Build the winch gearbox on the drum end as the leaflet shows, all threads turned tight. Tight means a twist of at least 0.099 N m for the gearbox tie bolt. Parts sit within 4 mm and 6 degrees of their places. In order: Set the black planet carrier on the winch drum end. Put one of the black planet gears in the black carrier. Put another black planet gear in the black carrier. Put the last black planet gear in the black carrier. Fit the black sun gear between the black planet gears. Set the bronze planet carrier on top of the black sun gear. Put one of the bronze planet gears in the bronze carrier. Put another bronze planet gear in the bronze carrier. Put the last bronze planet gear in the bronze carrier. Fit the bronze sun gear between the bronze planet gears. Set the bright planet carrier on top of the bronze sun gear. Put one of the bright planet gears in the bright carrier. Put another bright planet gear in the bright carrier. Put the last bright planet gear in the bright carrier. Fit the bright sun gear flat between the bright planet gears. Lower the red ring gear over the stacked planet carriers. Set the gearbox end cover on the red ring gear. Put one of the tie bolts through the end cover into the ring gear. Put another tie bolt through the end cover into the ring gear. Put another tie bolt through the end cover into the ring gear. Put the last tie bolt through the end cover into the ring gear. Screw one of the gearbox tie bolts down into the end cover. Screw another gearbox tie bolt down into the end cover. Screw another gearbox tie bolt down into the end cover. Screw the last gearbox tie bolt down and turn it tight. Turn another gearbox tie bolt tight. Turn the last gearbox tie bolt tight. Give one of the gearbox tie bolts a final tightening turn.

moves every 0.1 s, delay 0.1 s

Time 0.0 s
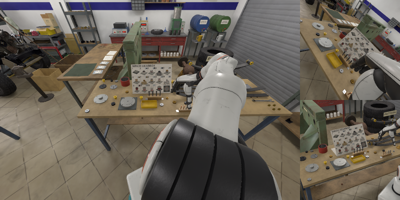C543 R552610370500600499457501590136t521485675i530648677m506649678r482650673l460647646e516536256

hold
B502501500
B507505500
B514510500
B522515500
B529520500
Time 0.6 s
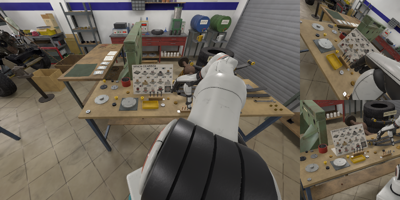C543 R551610370499600500457500590136t521484675i530648677m506649678r482650673l460647646e517536255

B535525500
B540529500
B545532500
B549534500
B553537501
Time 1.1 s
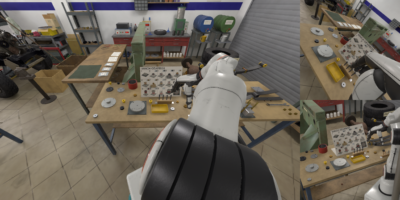C543 R552610370500600499457500590136t521484675i530648677m506649678r482650673l460647646e519536254

B556539501
B557540500
B557540500
B557540500
B556539500
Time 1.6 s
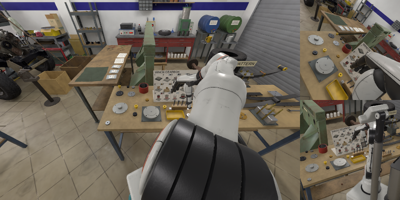C543 R552610370500600499457500590136t521484675i530648677m506649678r482650673l460647646e520536254

B553537500
B550535500
B546532500
B541529500
B536526501
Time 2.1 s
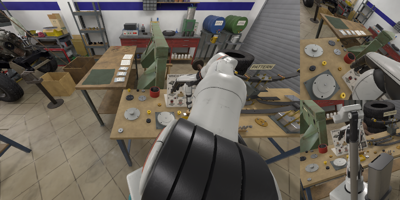C543 R552610370500600499457501590136t521484675i530648677m506649678r482650673l460647646e519536254

B529521501
B523516500
B516511500
B509506500
hold
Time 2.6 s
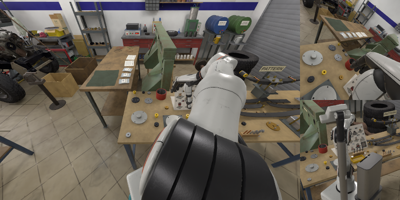C543 R552610370500600499457501590136t521484675i530648677m506649678r482650673l460647646e517536255

hold
hold
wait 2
Rm500499500
Ri498500500m500483501r500491501l500499501
Ri495500500m501438481r500454496l502475509
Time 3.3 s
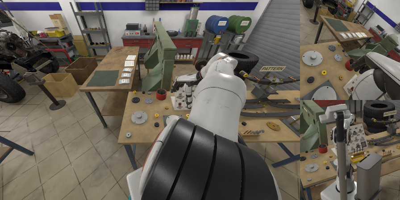C543 R552610370500600499457501590136t521485675i530648677m506649678r482650673l460647646e516536256

Ri493500499m502420447r502415462l507431500
Ri494500499m503441437r503426433l510414462
Rm502478456r503464432l506443435
Rr501493462l502483445
R500500500m500499492r501499488l501500478
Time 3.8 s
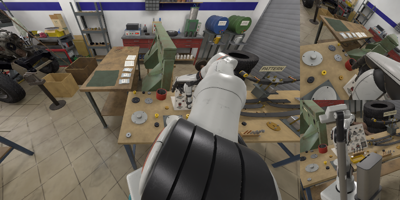C543 R552610370500600499457500590099t521484675i522648676m509562615r485558608l470554611e516536256

Rm500500494r500500497l501500497
Rr500500498l501500497
Rt500501500i500495501l500501496
R497501502500501500500t500506501i500486502
R492504506500502500500t500511502i500482502
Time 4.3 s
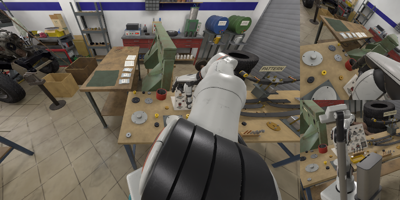C543 R552610370500600499457501590098t521485675i522647676m509562606r486557594l470555586e516536256

R487507510500504500500t500515501i500485501
R483509513500505500500t500513500i500488500
R480511515501506500500t500510500i500489500
R477513517501507500500t500510500i500489500
R475514519501508500500t500512500i500488500
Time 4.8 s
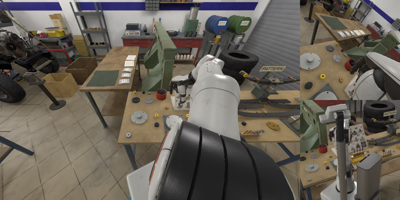C543 R544615376500600498464501593067t522504677i522622678m509562606r486557594l469556585e518536255

R475513519501508500500t500510500i500495500
R475513518502508500500t500510500i500496500
R475513518502508500500t500499500i500498500
R475514519502507500500t500506500i500489499m500500498r500501498l501500498
R476514519502507501500t500502500i500499500m501500500r500501500l501500499
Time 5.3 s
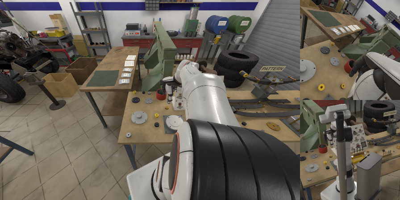C543 R531622386500600498479502598047t522518677i522611678m509562606r486557594l469556585e523535257

R476513518501508501500t500505500m500500501r500500501
R475513518501508500500t500503500m500500501l500500501
R475513519501508500500
R476513519502507500500
R475513519502507500500
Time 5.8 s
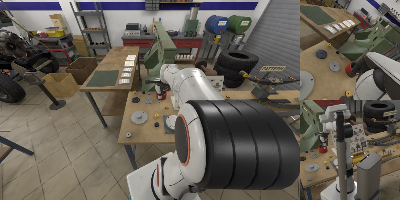C543 R518630396500600498493502600042t522522677i522610678m509562606r486557594l470556585e527534266

R475514518501508501500
R475514518501508501500
R476514518501507500500
R476513518501507500500
R477513518501508500500
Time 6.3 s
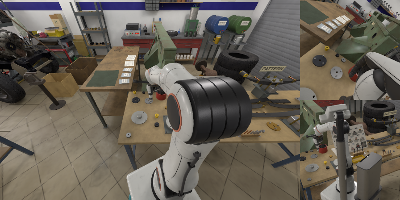C543 R505638407500600499508501600042t522523677i522610678m509562605r486557594l470556585e525534280

R477513518501508500500
R476513518501507500500
R476513518501507500500
R477513518501507500500
R477513518501507500500
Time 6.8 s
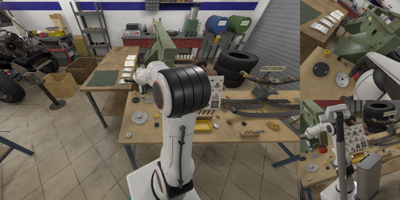C543 R491645417500600499522501598042t522523677i522610678m509562605r486557594l470556585e519537295

R476513518501507500500
R476513518501508500500
R477513518501508500500
R477513518501507500500
R477513518501507501500
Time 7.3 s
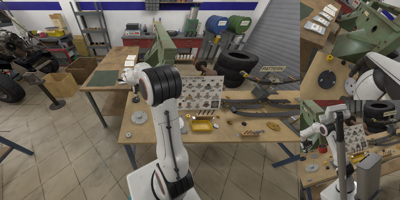C543 R480652426501600499535500594042t522523677i522610678m509562605r486557594l470556585e510544310

R478512516500507501500
R481511514500506500500
R485508511501504500500
R489505508501503500500
R494502505
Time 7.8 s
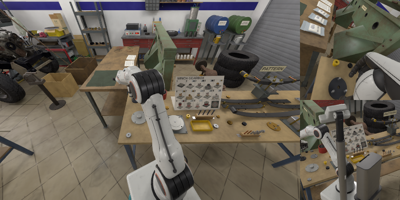C543 R468659435500600499547501589042t522523677i522610678m509562605r486557594l470556585e501553321

hold
hold
R501499499
hold
hold
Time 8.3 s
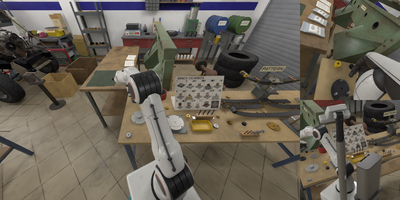C543 R466660437500600500548500588042t522523677i522610678m509562605r486557594l470556585e500555322

hold
R501498499
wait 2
R501499499
hold
R502501500
R504509501
R506518502
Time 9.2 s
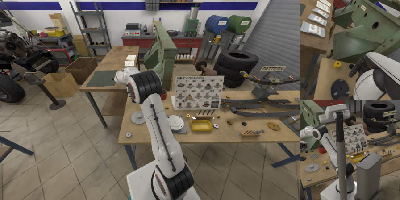C543 R466660437500600500548500588042t522523677i522610678m509562605r486557594l470556585e500554322

R506522502
R506522502
R504521501
R502517500
R501513499
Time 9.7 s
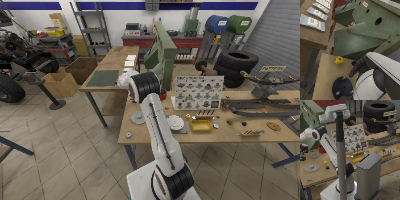C543 R468672438500600499548500588042t522523677i522610678m509562605r486557594l470556585e499558326

R501508499
hold
hold
Rt500505500i500496500
Rt500506500i500495500
Rt500506500i500495500
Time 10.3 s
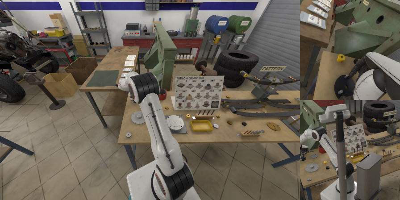C543 R468675439500600500548500588041t521523677i522609678m509562605r486557594l470556585e498559327

Rt500506500i500494500
Rt500506500i500494500
Rt500506500i500494500
Rt500501500i500494500
Ri500493499
Rt500504499i500497499
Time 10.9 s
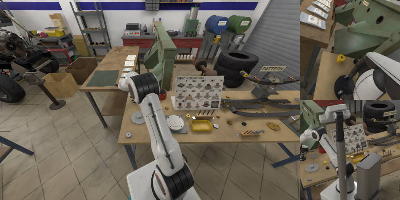C543 R468675439500600500548500588034t521527677i521602678m509562605r486557594l470556585e498559327

Rt501515497i501487497m500500498r500500497l501500498
Rt502526495i503477495m500499495r500500496l501500496
R501503498t503532493i504470493r500500496
Rm500500495r500500496l501501496
Rm500500495r500500496l501501496
Rr500501496
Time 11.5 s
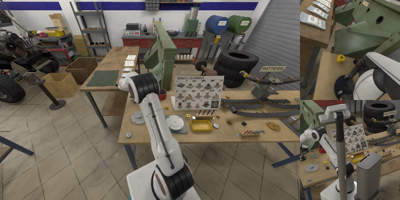C543 R468675439500600500548500588033t521528677i521603679m509561599r486557589l470556580e498559327

Rm500500496r500501496l500501497
Rm500500496r500501496l500501497
R501500498
R501490498m500501496r500501497l500501497
R501479498
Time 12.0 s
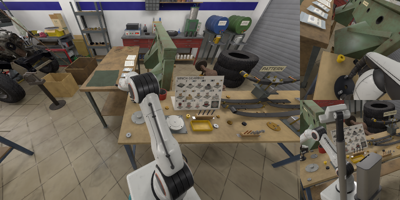C543 R468675438500600500548500588033t521528677i521603679m509561593r486558583l470558575e498559327

R500470500m500502498r499502498l500501498
R500473500
R501485499
Rm500501499r500502498
hold
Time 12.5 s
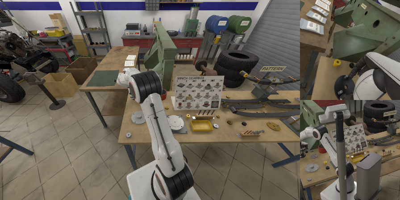C543 R468665438500600500548500588034t521528677i521603679m509563590r486560580l469559573e500556324

R500498500
R502497498500501500500
R508496494500505500500
R514495488500510500500
R520493483500514500500
R524491479500517500500
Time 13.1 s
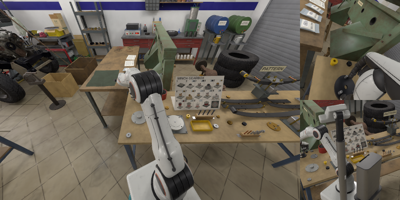C543 R471664436500600500555500584034t521528677i521603679m509564589r486561579l469559572e501554322

R527491478500518500500
R527492478499518500500
R527492478499519499500
R526492478499519499500
R526493478499518499500
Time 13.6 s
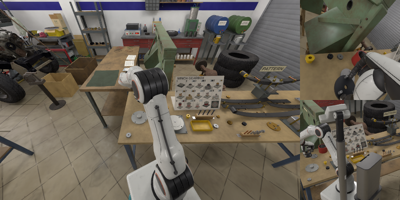C543 R485660425500600501579500561034t521528677i521603679m509564589r486561579l469559572e504550317

R527494477499519500500
R527494478499519500500
R527495478498519499500
R527496478498519499500
R527496477499519499500
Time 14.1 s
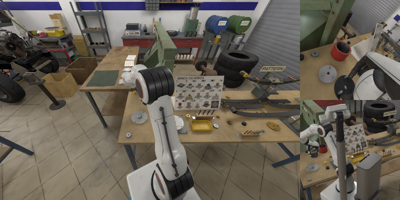C543 R499657413500600501595500530034t521528677i521603679m509564589r486561579l469559572e508546314

R527496477499518500500
R527497477499518500500
R528498477499519499500
R527499477499519499500
R526499478499519500500
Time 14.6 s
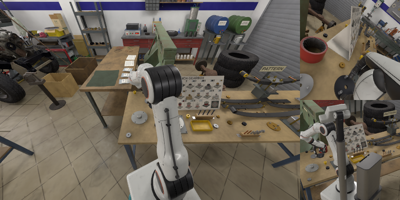C543 R513656402500600501600500496034t521528677i521603679m509564589r486561579l469559572e512544311

R527499478499519500500
R528499477499519500500
R527501477499519500500
R526501477499519499500
R526501478499518499500
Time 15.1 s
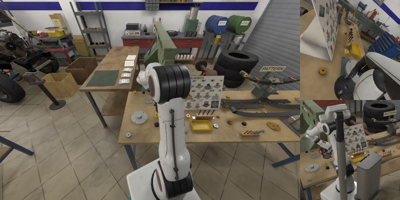C543 R528657390499600501592501461034t521528677i521603679m509564589r486561579l469559572e517542309

R526502478499518500500
R527503477499519500500
R527503478499519500500
R527503478499519500500
R526503478499518500500
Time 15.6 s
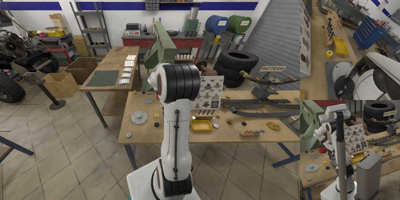C543 R542659378500600501573501432034t521528677i521603679m509564589r486561579l469559572e523541308

R524503479499516499500
R518502484499513499500
R513501489499509499500
hold
R501499498500501500500
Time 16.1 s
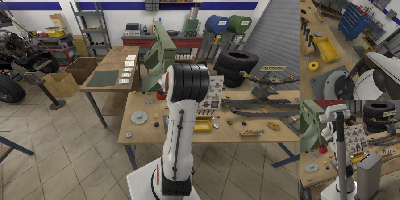C543 R553661369500600500552500414034t521528677i521603679m509564589r486561579l469559572e528541307

R500499499
hold
R500500499
R500505497500501500500
R500510496
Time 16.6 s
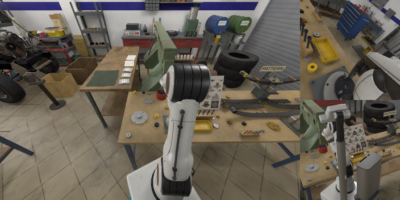C543 R554661369500600500551500414034t521528677i521603679m509564589r486561579l469559572e528541308

R500509497
R500507499
R500506499
R500506499
hold
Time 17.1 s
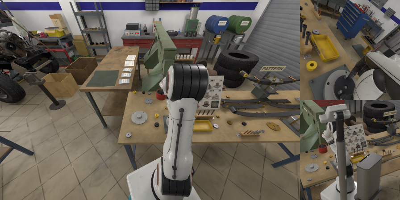C543 R553666368500600500550500413034t521528677i521603679m509564589r486561579l469559572e528542310

hold
R500502500t503530493i504472492r499500500
Rt502518496i502483496m500499505r500499502l501499502
Rt501500499i501501499m500497511r500498505l501498505
Rt501491500i500511500m500499510r500497512l501497510
